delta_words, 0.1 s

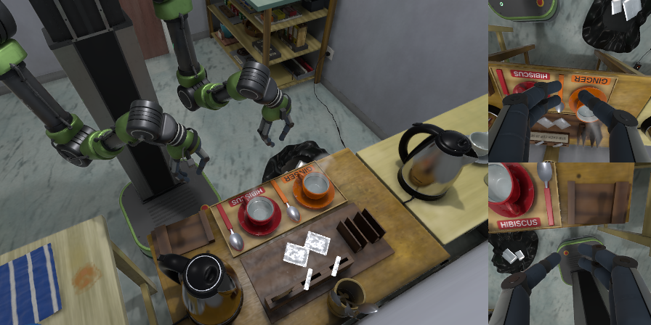R -171 690 489, 3 99 -11, -89 -2 -45, 24, tips 0 -21 146, 12 20 146, -12 20 147. L 82 689 617, 3 99 -13, 90 3 43, 23, tips 0 21 146, 12 -20 147, -12 -19 146. Base. Camera 865, -2 80 61, 100 3 0

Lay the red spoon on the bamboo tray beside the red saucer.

R left 1 up 1 away 1 tipaway 0 open 1t500500500i500500500m500500500 L right 0 tipaway 0 close 1t500499500i500500500m500500500 B500500500
